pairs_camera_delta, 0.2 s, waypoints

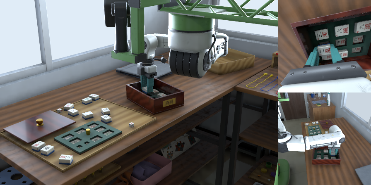R 38 -21 1708, 1 93 38, 56 31 -77, 39. Base. Camera 675, -1 -93 -38

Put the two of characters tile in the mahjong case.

position x=+0 y=+12 z=+5 rotation rx=+0.1 ry=+0.0 rz=+0.1 grip=-11 | base forward=+0 left=+0 turn_left=+0.0
